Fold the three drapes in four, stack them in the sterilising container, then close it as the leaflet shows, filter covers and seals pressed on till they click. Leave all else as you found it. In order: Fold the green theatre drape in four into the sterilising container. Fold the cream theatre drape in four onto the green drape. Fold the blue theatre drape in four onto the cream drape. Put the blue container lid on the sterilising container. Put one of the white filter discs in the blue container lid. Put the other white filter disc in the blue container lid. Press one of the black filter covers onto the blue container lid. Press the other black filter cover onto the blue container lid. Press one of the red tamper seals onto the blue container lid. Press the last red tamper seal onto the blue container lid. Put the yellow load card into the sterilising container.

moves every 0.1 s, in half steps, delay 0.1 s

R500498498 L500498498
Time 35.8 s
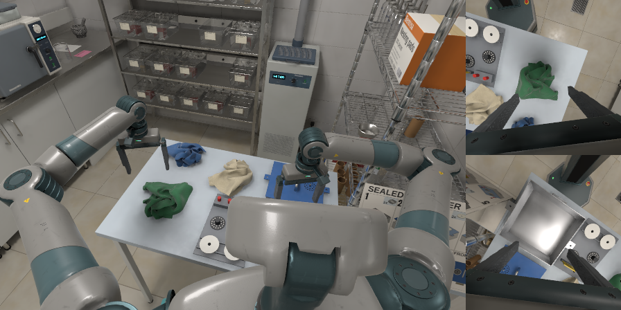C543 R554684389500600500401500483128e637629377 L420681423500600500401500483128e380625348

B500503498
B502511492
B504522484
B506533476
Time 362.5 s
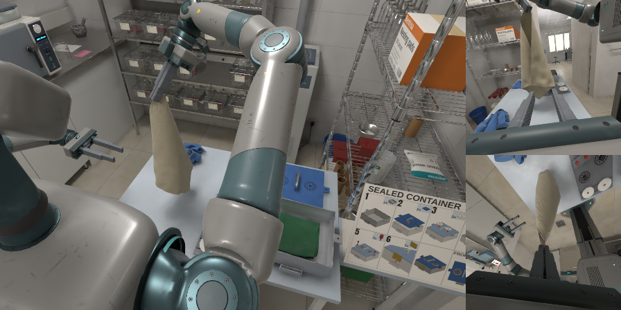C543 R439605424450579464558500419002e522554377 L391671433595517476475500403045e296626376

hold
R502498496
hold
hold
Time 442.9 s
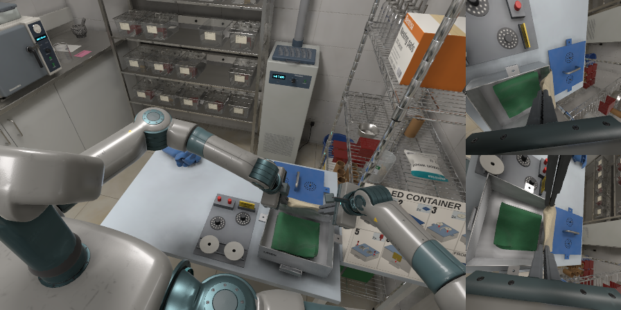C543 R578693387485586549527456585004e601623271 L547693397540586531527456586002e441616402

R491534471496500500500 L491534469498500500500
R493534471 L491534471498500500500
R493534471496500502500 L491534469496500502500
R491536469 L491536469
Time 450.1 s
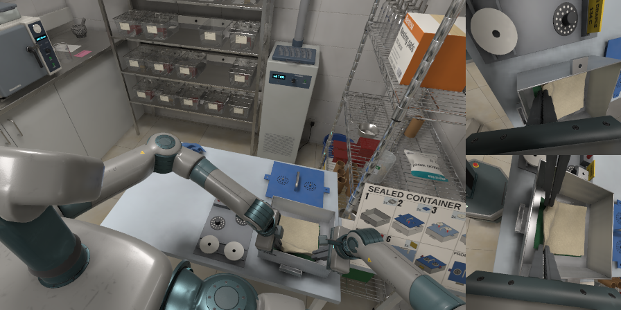C543 R573721360480592533529474592004e600625261 L542721370535592515530474592002e445636397

hold
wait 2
R498498496494500503514 L498498496494498503516
R497496494490500503500 L498496496488498503500
R497496494 L498496496
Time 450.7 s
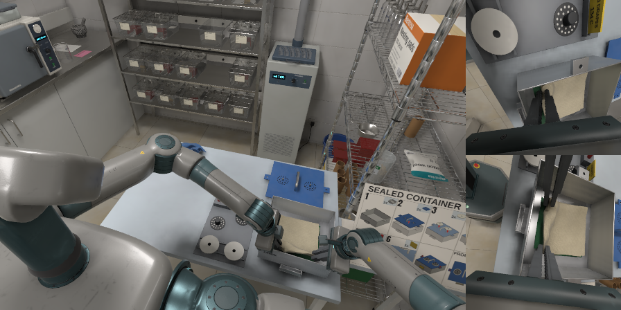C543 R573721360479593531529476592018e600625261 L542721369535593514529475592018e445636397

hold
hold
hold
R498484496496498500500 L498484496498500500500
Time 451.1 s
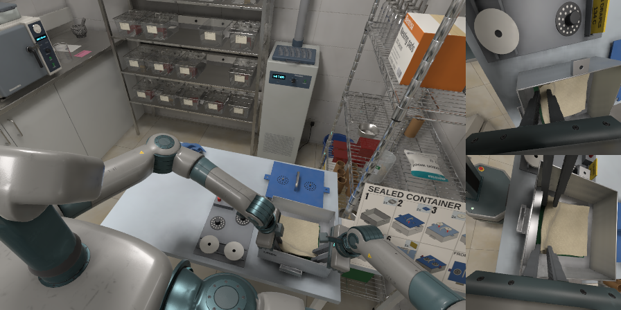C543 R572721359478593528530479593018e600625263 L542721369534594510529479593018e444637398

R498472496494498503500 L498472496494500503500
R498462496492498503500 L495462494492500503500
R496458496492500503500 L495458494492500503500
R495456494492500503500 L495458492492500503500
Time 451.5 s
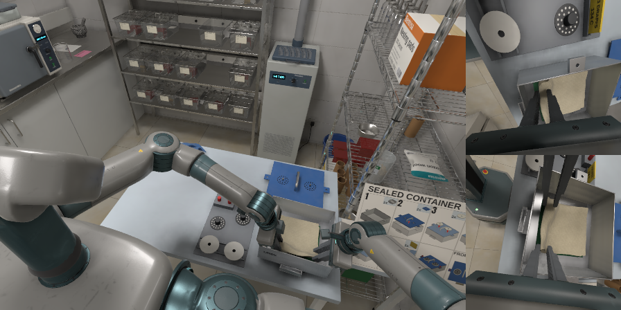C543 R572718359477594526529481594018e600625263 L542718369533594508529481594018e444635398

R495454494490500503500 L497456494492500501500
R496446496490500503500 L496448496492500503500
R496438502490500503500 L494438503490500503500
R494430505490500503500 L494430505490500503500e493462509
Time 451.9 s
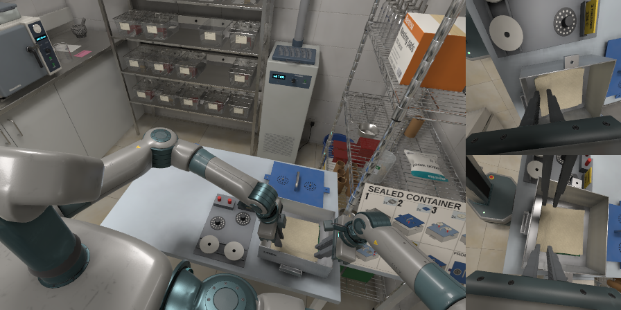C543 R572710359476595521529487595018e600624263 L541710368532595504529487595018e443632399

R495428507490500503500 L493428507490500503500
R493426507490500503500 L494428505490500503500
R492430505490500503500 L494430505490500503500
R494448505 L494448503
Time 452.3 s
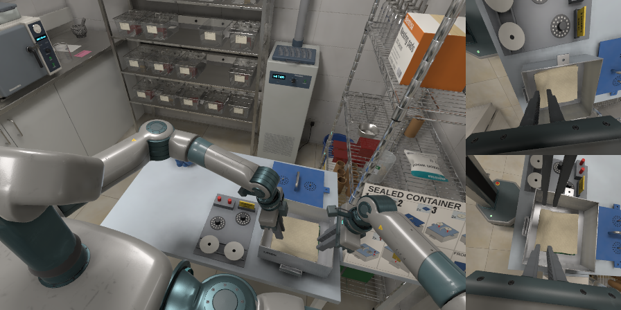C543 R572699360474595516530492595018e600623265 L541699369530595498530492595018e442626401

hold
hold
hold
hold
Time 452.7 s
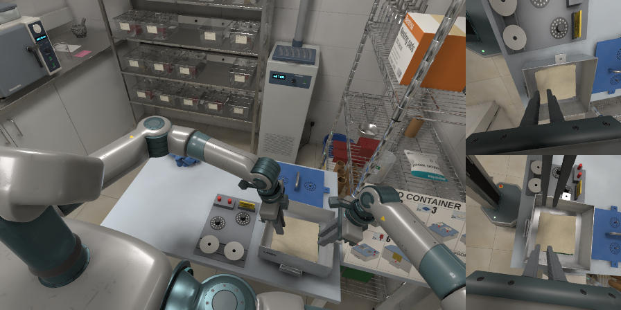C543 R572694360473595513530495595018e601623267 L541694370529596496530495595018e441623402

R477486508498502502520 L472490521502498504517
R456472518497504506500 L444480544507498509500
R438462528495504509500e506494546 L422472564509496513500
R431458533495506511500e507492552 L412470571511496515500
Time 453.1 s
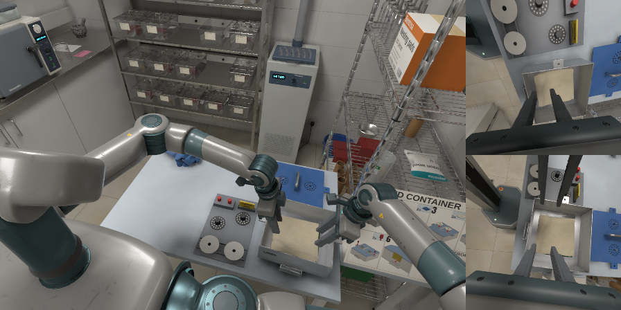C543 R568692362472595513531496595038e601623269 L536693374527596498529494595035e439622403

R431456533495506511500e507492552 L410470571512494515500
R431456533497506510500e505494552 L410470569511496515500
R433456531497506510500e505494552 L412468569512496515500
R431456533497506510500e499494554 L410468571514496517500
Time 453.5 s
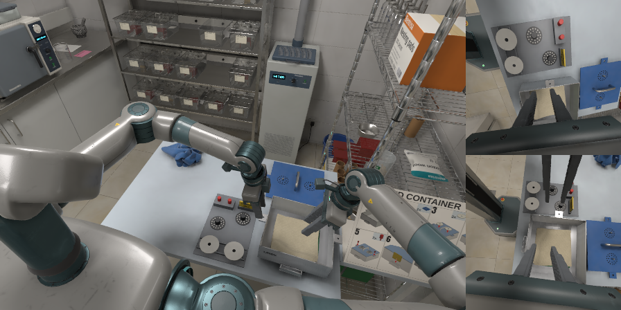C543 R557686368467594511534501594038e602621277 L522688385519598505527490596035e430615408

R431458533495506511500e497492557 L410468571514494517500
R431456533495506511500e498490559 L410468571512494517500
R431456533495506511500 L410468569512494515500
R429458533497508510500 L411470573512494515500e445462515
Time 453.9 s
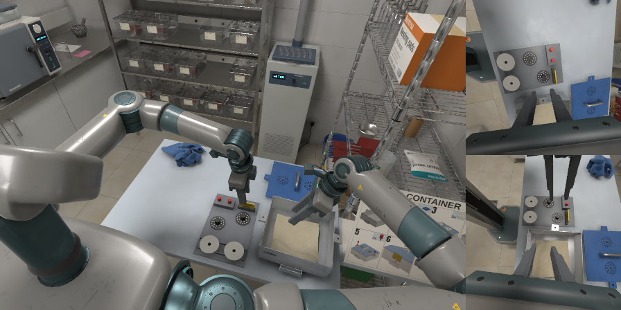C543 R547679373462592510537505593038e602620285 L509684397510599512526486596035e421609412

R423468536503510514500 L415478581513496509500
R418478540512512519500 L420488590515498505500
R414488543518514524500 L425498600514500501500
R412492545521514526500 L428502603514500499500
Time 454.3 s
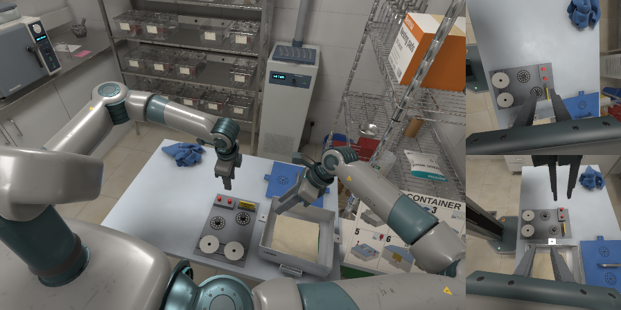C543 R537675378457589513541507591038e601619292 L497681408506598518524481595035e411604415

R412492545521514526500 L428504605516500496500
R414492547521514526500 L428504605516500496500e421500516
R414490547521514526500 L426504606516500496500
R414490545521516526500e496514522 L428502603516500496500
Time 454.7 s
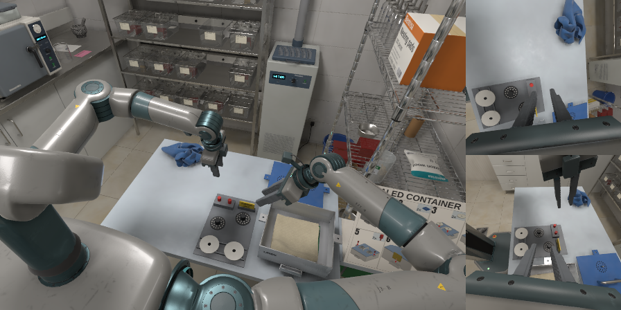C543 R523674386447581526547503588038e601622294 L486681425507596526524473593035e397604418

R412490545521516526500e497512526 L428502603516500496500
R412492545523516526500 L430504605516500496500
R410498543525514530500 L434516605514500497500
R410504541527514532500 L442526604512500497500
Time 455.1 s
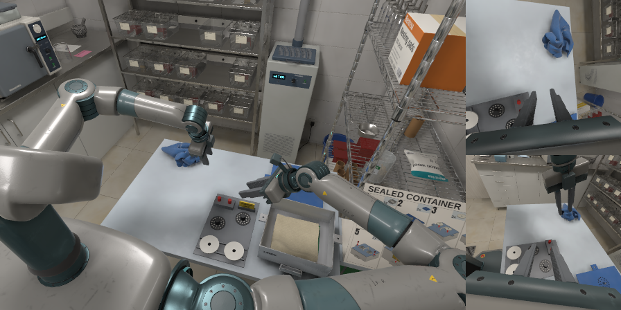C543 R508673394438567541555500583038e601624298 L473682444509593535524464590035e385604420

R409508537527516534500 L448536602510500497500
R409508535527516534500 L451542599510500497500
R413508531525514532500e483590534 L455540593510500497500
R414506526525512530500 L456538587510500497500
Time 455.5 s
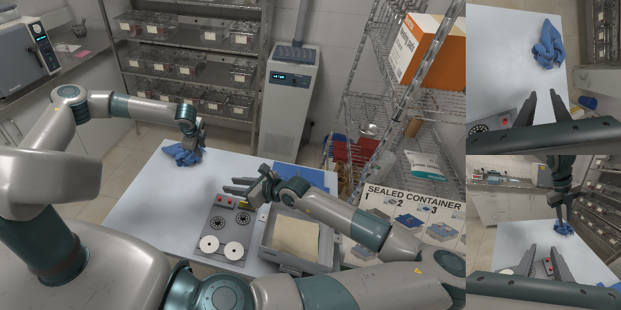C543 R496674400433551553562499579038e599630303 L466687458510592539523460589035e376609421

R420506526525512530500 L460536582510500497500e480530502
R424504525525512528500 L462534580e486526501
R430504525523512528500 L461532578508500499500
R450502519518510520500 L472524559
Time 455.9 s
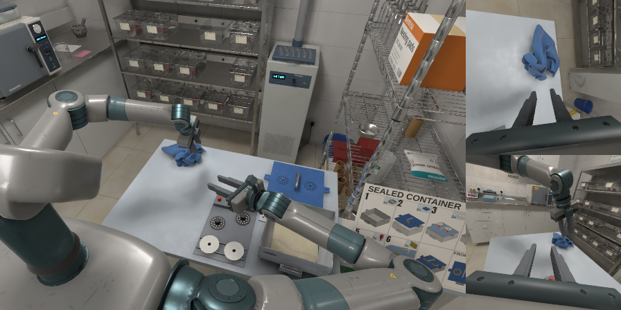C543 R483676405430533563567499575038e595650307 L460694472511590543523456587035e372614421

R471502511 L481512534
L491504513
hold
R498498498 L498498498502500498500
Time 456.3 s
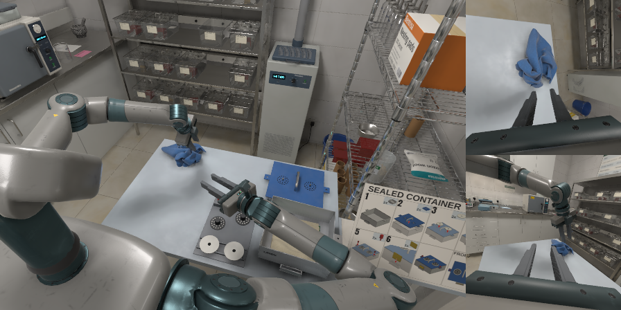C543 R477676407430521568570500572038e589665307 L456697480511589545523454586035e371616421

hold
hold
hold
R499512534498502500497e486516523 L493488495
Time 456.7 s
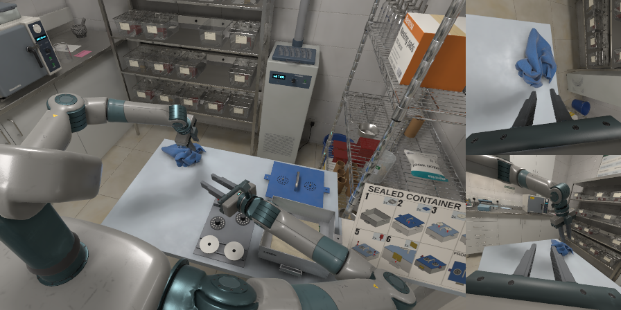C543 R477676407430521568570500572038e589666307 L456697480512588545522453585035e370617421

R501526570498504498500 L489478493
R502538600496506496500 L485470491
R503542612496508496500 L483468490
R503544616496510496500 L483468490
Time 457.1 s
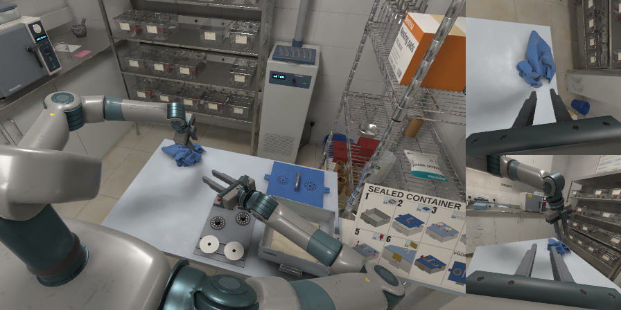C543 R477680418431523569571500570035e586668312 L455694479512588545522453585035e369615421

R505544616496510496500e464504582 L483466488
R505544614495510494500 L483466488
R505544614495508494500 L483466488
R505542614495508494500 L483466490
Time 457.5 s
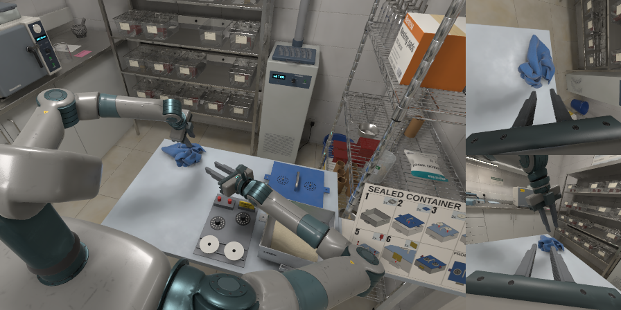C543 R478687435435525572574501567035e580670325 L453690478512588545522453585035e365613420

R505542612495508494500 L485468489
R500542600496508496500 L487474491
R492542587498508496500 L491484491
R487544578498506496500e452498565 L495490492
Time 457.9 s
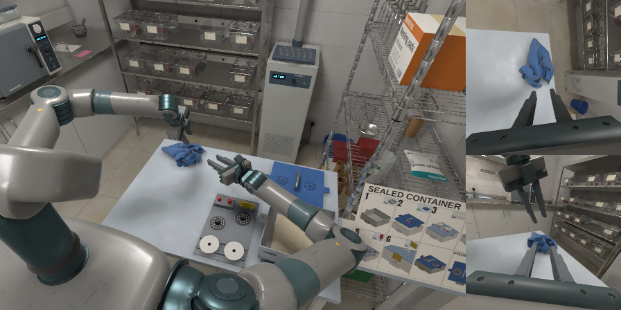C543 R478695455438529573577501564035e574668337 L450685476512588545522453585035e362610419

R485542572498506496500e452494563 L497492492
R487542572e452488563 L497492492
R485542570498506498500e448488563 L497492492
R485542570498506498500e446486564 L497492492
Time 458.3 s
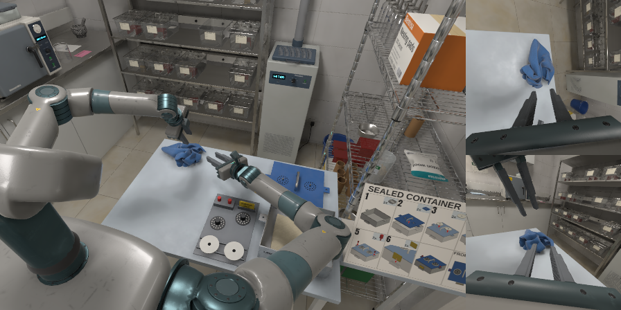C543 R476702467441530574578500562035e567668347 L450684475512588545522453585035e362609419

R485540570498506498500e442482566 L499492492
R485540570498506496500e438476568 L499492492
R485542570e435468571 L499492492
R485542570496504496500 L497492492
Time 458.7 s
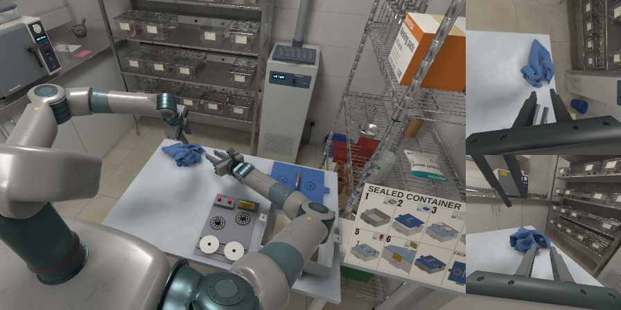C543 R474709478443532576580500560035e558665357 L450683474512588545522453585035e361608419

R486542568
R484534560498504498500 L497494494
R481528548e425472558
R478524538
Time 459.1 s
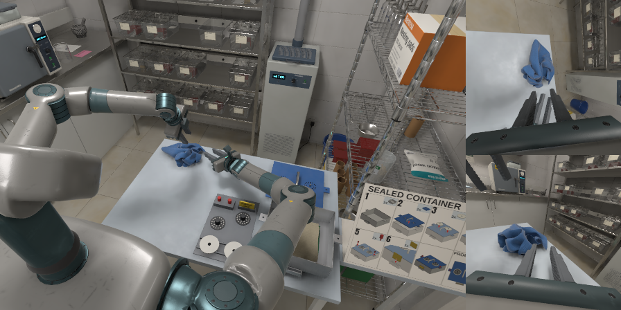C543 R471715488444534576581501559035e547659368 L450682474512588545522453585035e361608419

R477522534
R475524533
R475522531
R482514522
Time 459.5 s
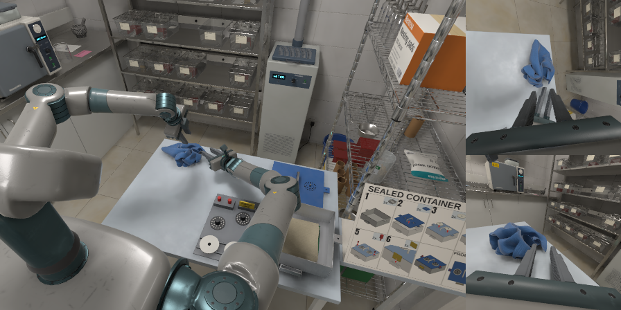C543 R467720495445534576581501559035e537656375 L449682474512588545522453585035e361608419

hold
hold
R500498496
hold
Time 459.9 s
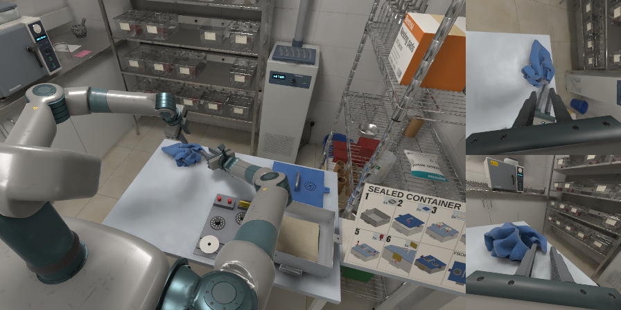C543 R466722498445534576581501558035e530656377 L449682474512588545522453586035e361608419

hold
hold
L502498498
R501496492 L504498498
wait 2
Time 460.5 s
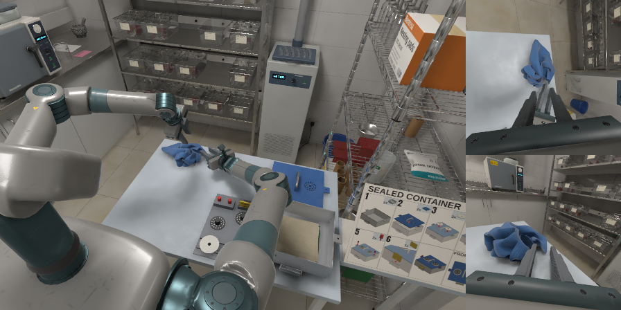C543 R465722498445534576581500558035e530656377 L450682474512588545522453586035e361608419

hold
hold
R497498494
R496500498
R494502503
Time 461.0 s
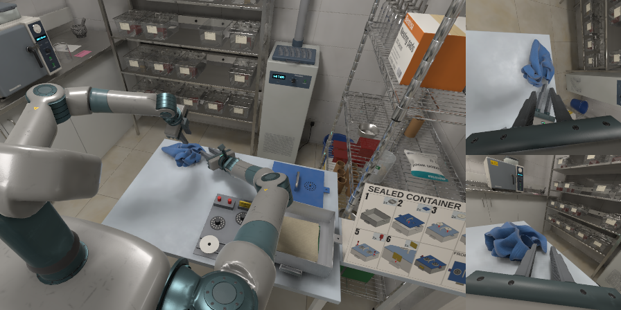C543 R466722498445534576581500558035e531656377 L450682474512588545522453586035e361608419

R492502505
R493502507
R493502507
R493502507
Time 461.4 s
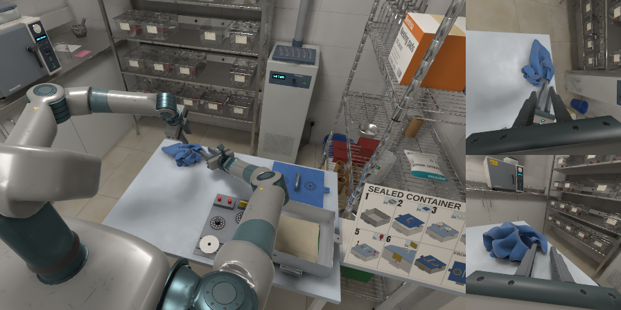C543 R465723499445534576581501558035e528656378 L450682474512588545522453586035e361608419

R491502507
R491502507
R491502507
R491502507
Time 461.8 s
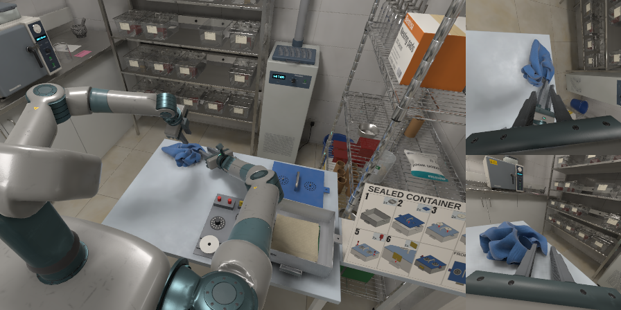C543 R463724501445534576581501558035e524656380 L450682474512588545522453586035e361608419

R493504507500502498500
R493504507
R492502505
R492502505
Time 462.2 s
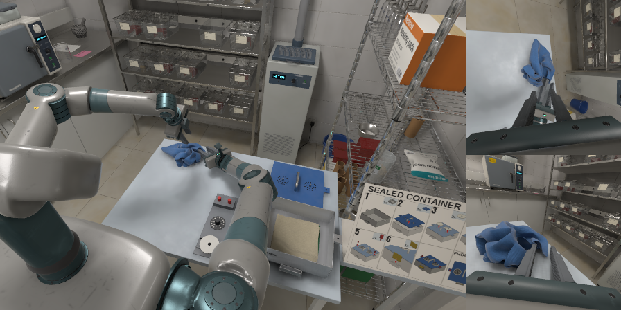C543 R462725503446534577581500558035e519656381 L450682474512588545522453586035e361608419

R493502507
R492502505
R494500503
hold
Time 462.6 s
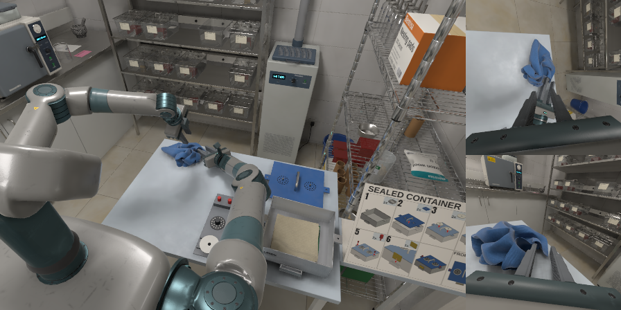C543 R461726505446534577582500558035e514657382 L450682474512588545522453586035e361608419

hold
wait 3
R501496492
hold
R503494492
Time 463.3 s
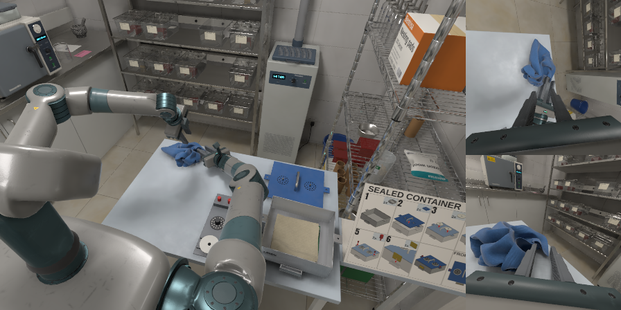C543 R460726505446534577582500558035e512658382 L450682474512588545522453586035e361608419

R503494492
hold
hold
hold
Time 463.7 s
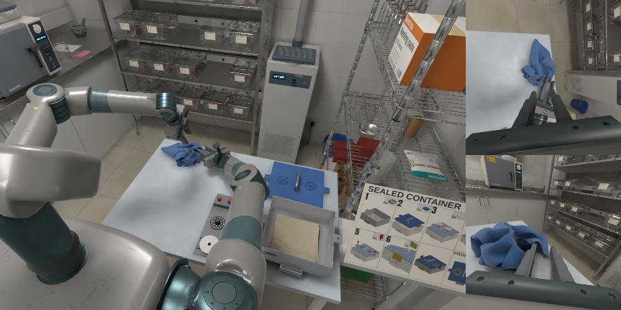C543 R460726505446534577582500558035e513657382 L450682474512588545522453586035e361608419

R502498498502500500493
R502496502
hold
R498494498500498500493
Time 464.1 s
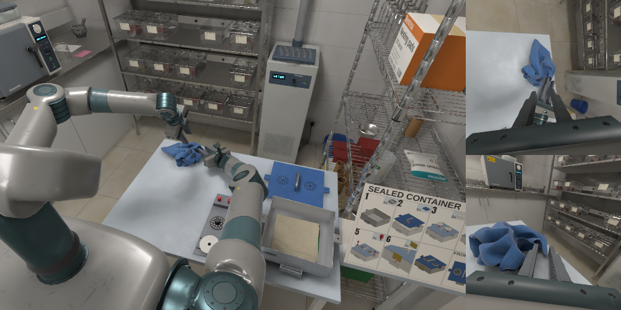C543 R461726506446534577582500558028e512658382 L450682474512588545522453586035e361608419

R499496494
R499496494500500500493
hold
R501496492500500500495
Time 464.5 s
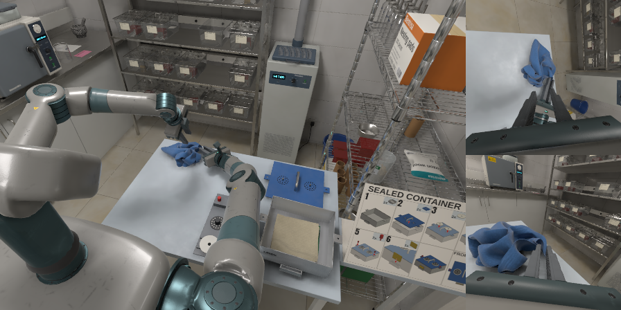C543 R460726506445534576581500558014e509658382 L450682474512588545522453586035e361608419

hold
R501496492500500500497
hold
R501496492500500500497
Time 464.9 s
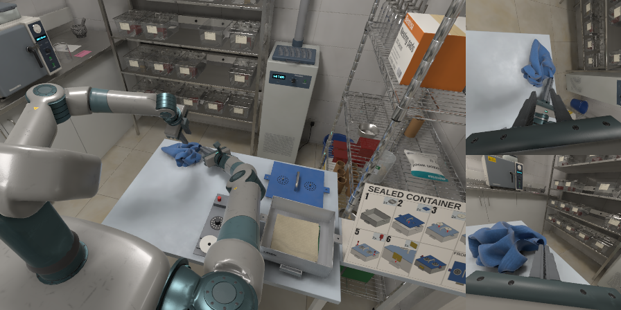C543 R460726506445534576581500558002e509658382 L450682474512588545522453585035e361608419

hold
hold
R501488490500502500504 L483490492496492498500
R500476484498502498500 L466482485494484497500e477488494
R500468482496504498500 L450476479489478495500
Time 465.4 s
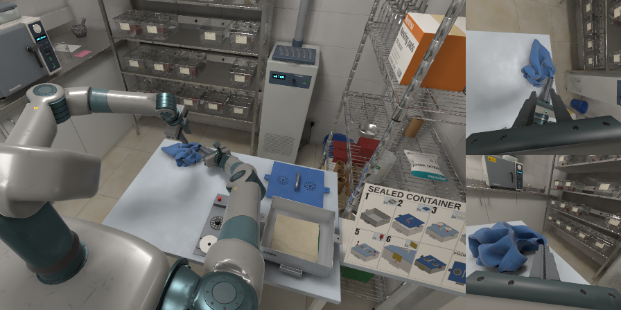C543 R460726506445534576581500558002e510658382 L450682474512588545522453586035e361608419

R498462478496502496500 L445474475489478493500
R498464478494502497500 L443474475487478493500
R498464478 L444474477487476493500
R498464478496502498500 L444474477487476493500
